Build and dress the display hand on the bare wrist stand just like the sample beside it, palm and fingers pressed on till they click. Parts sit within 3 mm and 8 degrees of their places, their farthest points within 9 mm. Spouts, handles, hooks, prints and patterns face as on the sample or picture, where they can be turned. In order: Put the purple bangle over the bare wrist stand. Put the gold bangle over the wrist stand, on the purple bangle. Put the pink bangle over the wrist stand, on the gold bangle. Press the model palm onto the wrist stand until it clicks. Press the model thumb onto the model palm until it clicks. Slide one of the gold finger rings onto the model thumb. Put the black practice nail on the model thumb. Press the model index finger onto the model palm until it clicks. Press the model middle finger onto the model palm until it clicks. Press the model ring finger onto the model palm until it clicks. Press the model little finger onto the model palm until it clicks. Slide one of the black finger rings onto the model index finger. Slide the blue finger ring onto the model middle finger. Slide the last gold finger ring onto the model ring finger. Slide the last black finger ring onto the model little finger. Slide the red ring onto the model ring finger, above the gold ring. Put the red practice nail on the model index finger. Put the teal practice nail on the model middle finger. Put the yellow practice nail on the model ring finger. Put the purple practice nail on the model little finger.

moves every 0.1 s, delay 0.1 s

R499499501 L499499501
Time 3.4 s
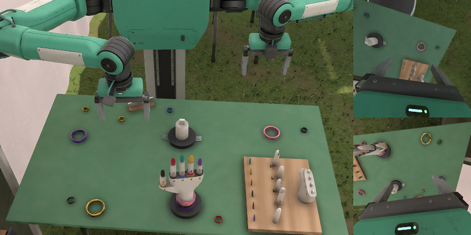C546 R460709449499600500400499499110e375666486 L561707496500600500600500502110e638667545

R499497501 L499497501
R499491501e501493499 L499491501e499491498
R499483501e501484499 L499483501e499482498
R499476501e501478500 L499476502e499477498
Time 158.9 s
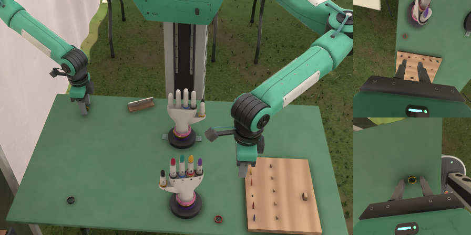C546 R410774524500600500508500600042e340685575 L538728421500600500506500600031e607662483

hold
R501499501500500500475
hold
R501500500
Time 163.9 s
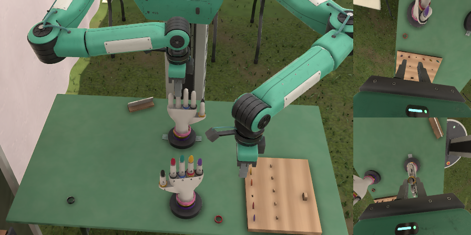C546 R497725490500600500507500600021e404681498 L538728421500600500506500600031e607661483

R499525502
R498520502
R498515502500500500510
R498508502500500500509
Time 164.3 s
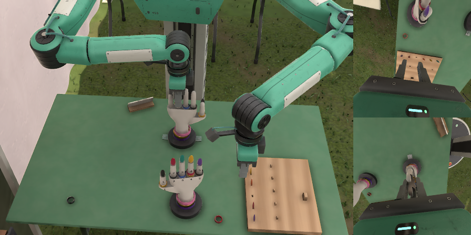C546 R497735490500600500507500600021e404686499 L539728421500600500506500600031e607661483

hold
hold
hold
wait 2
R499489501
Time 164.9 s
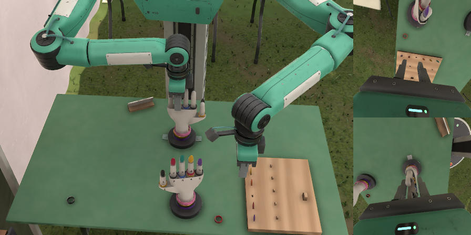C546 R497736490500600500508500600030e404686500 L538728421500600500506500600031e607661483

R499477501
R500465501
R500457501
R499459501
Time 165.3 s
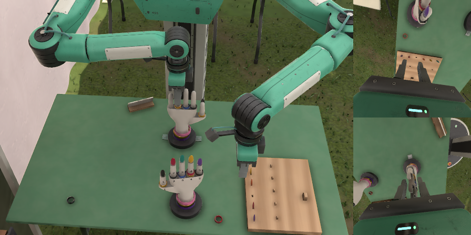C546 R497725490500600500508500600030e404679498 L538728421500600500506500600031e607661483

R498467500
R493479496
R486490490
R476501483
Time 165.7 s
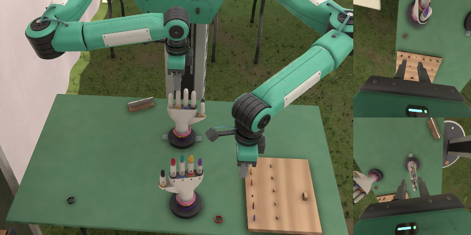C546 R495713488500600500507500600030e402673497 L539728421500600500506500600031e607661483

R467509476500500500512
R462516472
R461519470
R461521470
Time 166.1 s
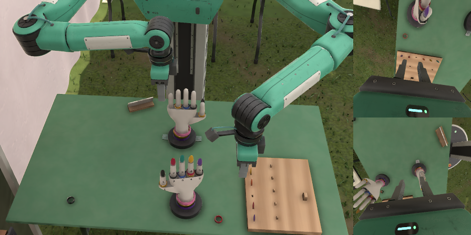C546 R480718477500600500507500600042e390675503 L538728421500600500506500600031e607661483

R461522471
R461522471
R462522471
R462523471
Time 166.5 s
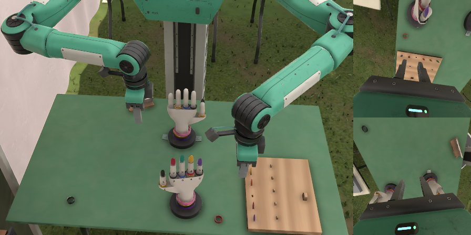C546 R463728464500600501507499600042e380678509 L538728421500600500506500600031e607661483

R462523471499500500500
R463523471
R463524471
R463525472
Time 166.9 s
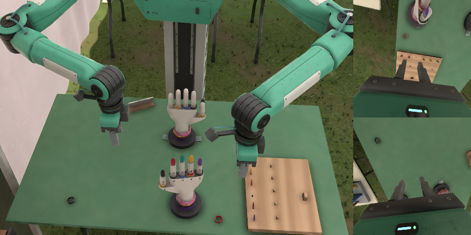C546 R447738451500600501507499600042e376681513 L538728421500600500506500600031e607661483

R464525472
R464525472
R464526472
R464527473
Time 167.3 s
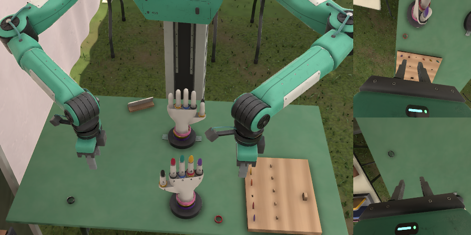C546 R431750439500600501507499600042e376685514 L538728421500600500506500600031e607661483

R467528474
R472527478498500501500
R478525483
R488521490
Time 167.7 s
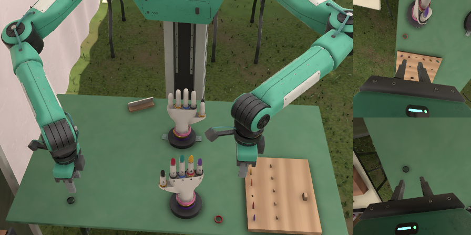C546 R417763428500600500507500600042e380689513 L538728421500600500506500600031e607661483

R496516496
R499509500
R500504501
hold
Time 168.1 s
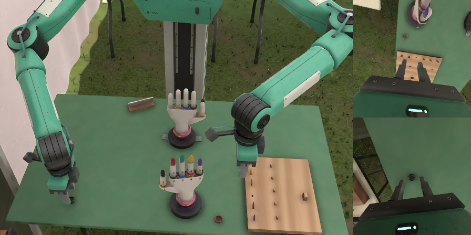C546 R414769426500600500507500600042e382691512 L538728421500600500506500600031e607661483

hold
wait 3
R501498501
hold
hold
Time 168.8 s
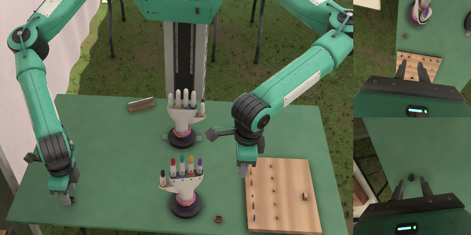C546 R415769426500600500507500600042e383691512 L538728421500600500506500600031e607661483

hold
R500505500
R499511500
R499513501
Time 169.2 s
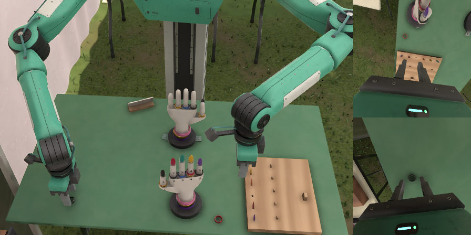C546 R415772426500600500507500600042e384692512 L538728421500600500506500600031e607661483

R499510501
R500505501
hold
hold
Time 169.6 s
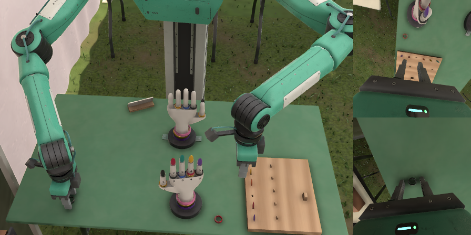C546 R414775426500600500507500600042e385694512 L538728421500600500506500600031e607661483

R500499501500500500475
hold
hold
hold
hold
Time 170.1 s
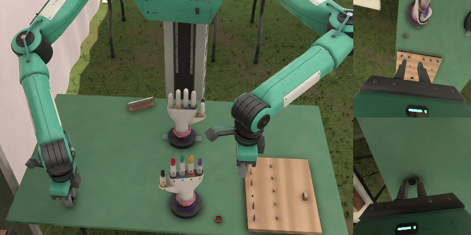C546 R414775426500600500507500600022e385694512 L538728421500600500506500600031e607661483

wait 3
R503490504
R507480508
R516471515
R525467524
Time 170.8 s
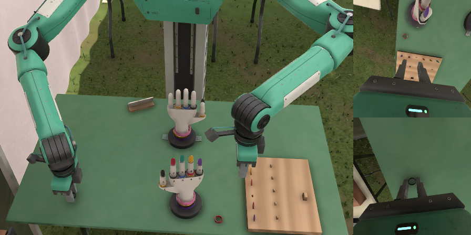C546 R418768429500600499507501600022e381691513 L538728421500600500506500600031e607661483

R532466529501500499500
R534468531
R535469532
R536469532
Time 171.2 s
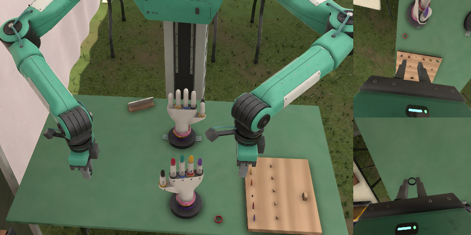C546 R433754441500600499507501600022e375686515 L538728421500600500506500600031e607661483

R536470532
R536472533
R537472533
R537472533
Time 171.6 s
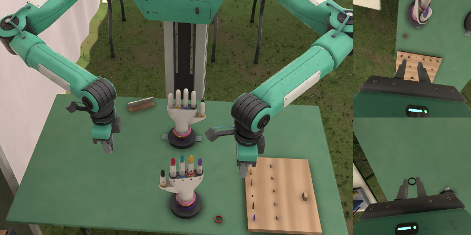C546 R448741455500600499507501600022e376683514 L538728421500600500506500600031e607661483

R537472533501500500500
R537473533
R537473533
R537474533
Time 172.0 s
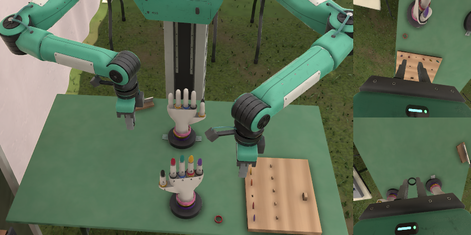C546 R465729468500600499507501600022e381680509 L538728421500600500506500600031e607661483

R536475533501500500500
R537476534
R536479532
R533483530
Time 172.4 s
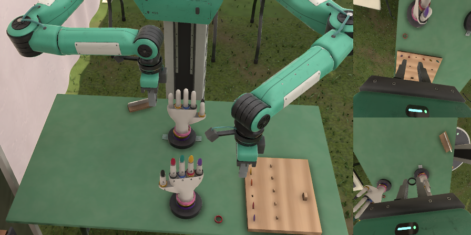C546 R481719482500600500508500600022e391677503 L538728421500600500506500600031e607661483

R526490525
R519498519
R510506511
R503511505
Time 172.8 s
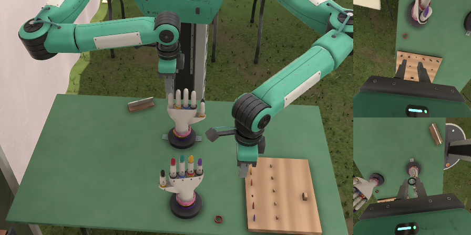C546 R491718490500600500508500600022e399677499 L538728421500600500506500600031e607661483

R500509502
R499504501
R499501501
hold
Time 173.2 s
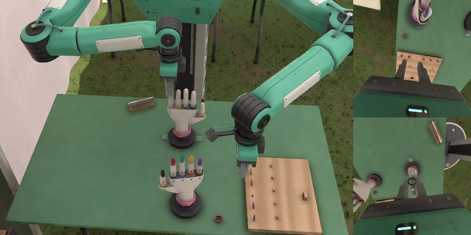C546 R491721490500600500508500600022e399679500 L538728421500600500506500600031e607661483

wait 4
R499500501
hold
hold
hold
R499505501
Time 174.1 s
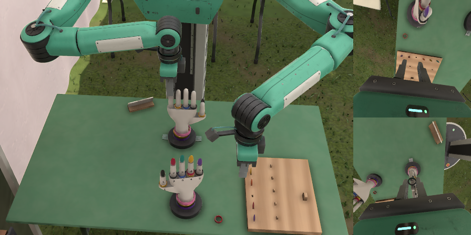C546 R491721490500600500508500600022e399679500 L538728421500600500506500600031e607661483

R499512501
R499519501
R499522501
R499521502
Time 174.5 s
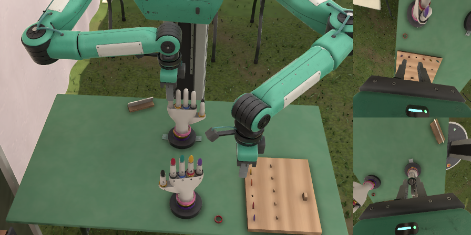C546 R490729490500600500507500600022e398683501 L538728421500600500506500600031e607661483

R499518502
R499514501
R499511501500500500510
R499506501500500500509
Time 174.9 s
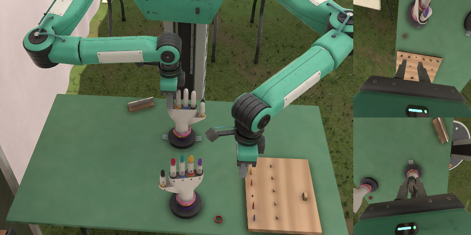C546 R490736490500600500507500600026e398687502 L538728421500600500506500600031e607661483

hold
R500499501
hold
hold
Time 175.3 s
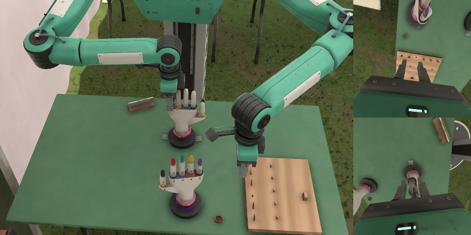C546 R490736490500600500508500600031e398687502 L538728421500600500506500600031e607661483

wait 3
R499488501 L498495500500497500500
R499476501 L497492499500492500500
R499467501 L494494497499482500500
R498464502 L491500495499474500512
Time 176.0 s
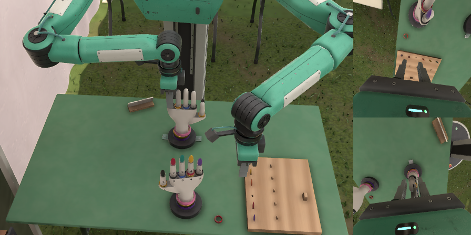C546 R490730490500600500508500600031e398682501 L538726420500600500497500600031e606661483

R493468502 L490503493499469500500
R485476502 L490505492500467500500
R469484505 L489506493500466500500
R454490507 L489506493499466500500
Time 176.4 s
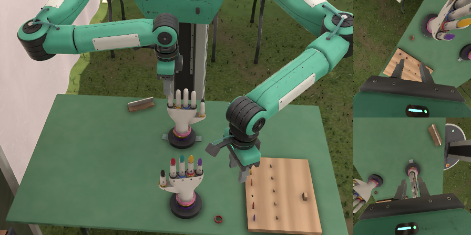C546 R486717490500600500507500600031e392677502 L534728416500600500451499587043e600663480

R446496508 L489505493499466500500
R445499509 L489506493499466500500
R445502509 L490507493499467500500
R445504508 L491508493499468500500
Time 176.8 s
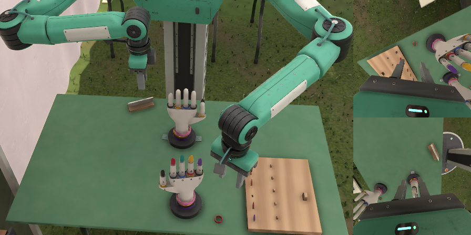C546 R463716494500600500507500600031e370676517 L529732413500600500415500552043e595665478

R446506508 L492508494500471500500e485503495
R447507508 L493507495500475500500
R447509508 L495507496499482500500
R448510507500500500500e468495550 L497510499499489500500
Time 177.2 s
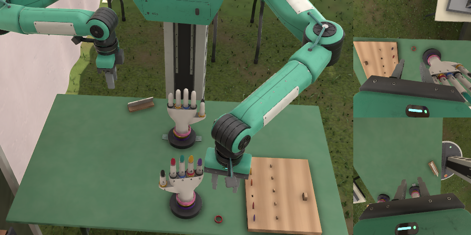C546 R439719497500600500507500600031e352675538 L525735410500600500401500513043e590666476

R455513507e473494546 L500521500500494500500
R464515505 L500532501
R477517503 L501543501
R489514501 L501545500
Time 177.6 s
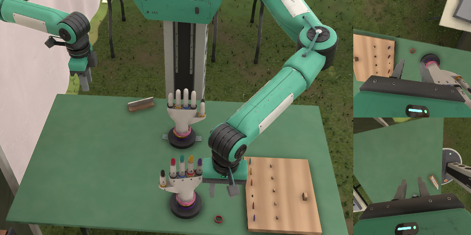C546 R420726500500600500507500600031e344674554 L525746410500600500400500506043e587673476

R497508501 L501543501
L501536502499501500500
L501526502
L501517501
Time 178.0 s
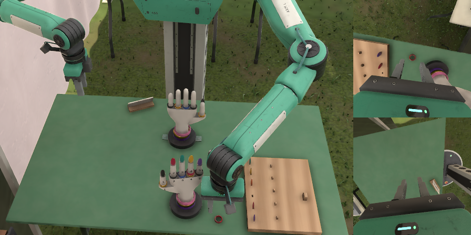C546 R418729500500600500507500600031e343675555 L525764409500600500400500506043e583681477

R500499501 L500509501500500500500
L501504501
hold
hold
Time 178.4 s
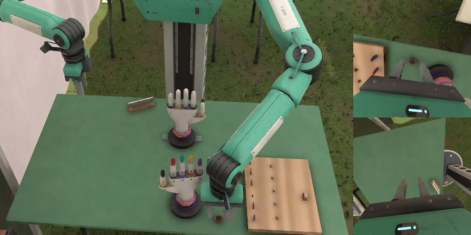C546 R418729500500600500507500600031e343675556 L525768409500600500400500506043e582683477

hold
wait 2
R502499501
hold
R502499500
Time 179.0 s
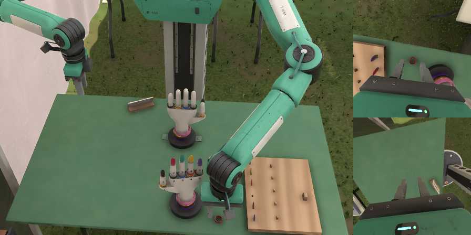C546 R419729500500600500507500600031e343675555 L525768409500600500400500506043e582683477

hold
hold
hold
L499504501
L498509501
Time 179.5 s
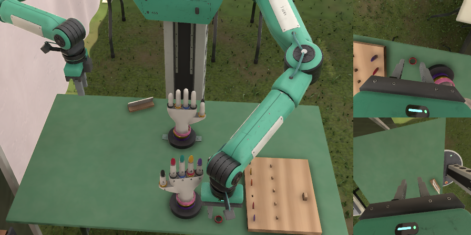C546 R419729500500600500507500600031e343675555 L525769409500600500400500506043e582683477

L499511501
L501508500
L500504501
hold
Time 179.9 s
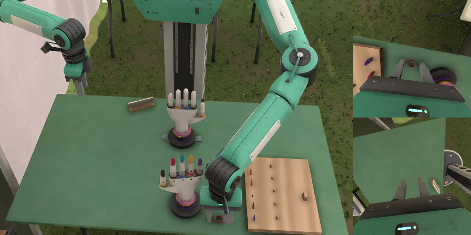C546 R419729500500600500507500600031e343675555 L524773409500600500400500506043e580685477

hold
L501499501500500500475
hold
hold
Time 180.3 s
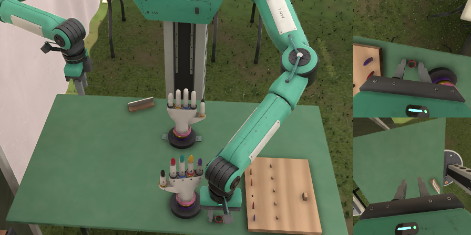C546 R419729500500600500507500600031e343675555 L524773409500600500400500506022e580685477

hold
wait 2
L501489501
L500477501
L500462500
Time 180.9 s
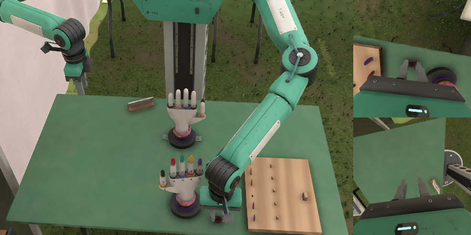C546 R419729500500600500507500600031e343675555 L524770409500600500400500506022e582683477

L501453500
L501448501
L500447501
L500452501
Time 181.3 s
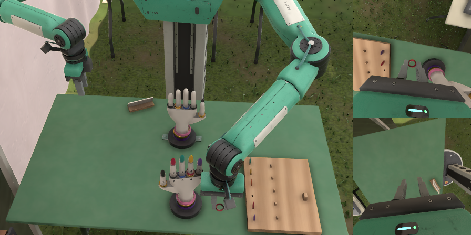C546 R419729500500600500507500600031e343675555 L524750409500600500400500506022e587672476

L501460502
L502468509500503500500
L502473518500508500500
L501476532500515500500
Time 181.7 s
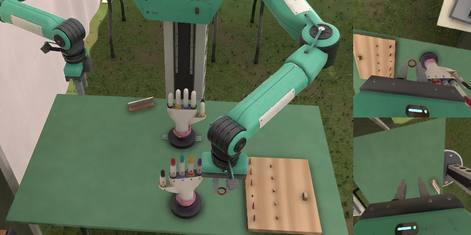C546 R419729500500600500507500600031e343675555 L524734412500600500400500510022e592665477

L500477543501521501500
L498479549501524501500
L494480550501526500500e520488508
L491482551501526500500e514489507
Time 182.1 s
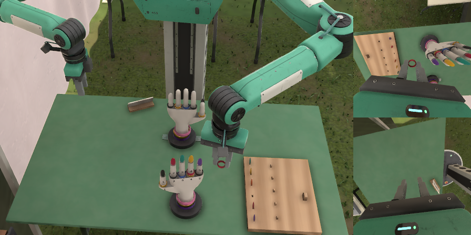C546 R419729500500600500507500600031e343675555 L524724430500600499409500540022e604660482

L488484551501526500500e509492505
L486485551501527500500e505493503
L484485550501528500500
L481486550501528500500
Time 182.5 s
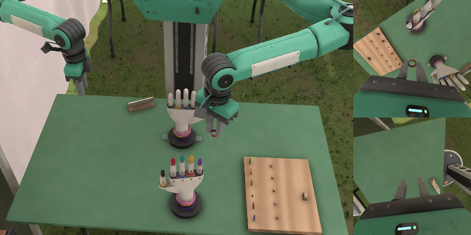C546 R419729500500600500507500600031e343675555 L519717452500600499432501573022e607656484

L478487549501527500500
L475488548501527500500
L472490546501527500500
L471493544500526500500
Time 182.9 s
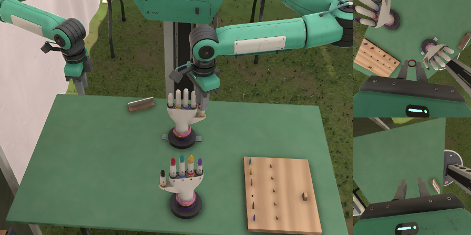C546 R419729500500600500507500600031e343675555 L510712473500600500467501594022e601654481

L471495541500525500500e472494488
L474499533501521501500
L479504525501515501500
L488510515500508500500
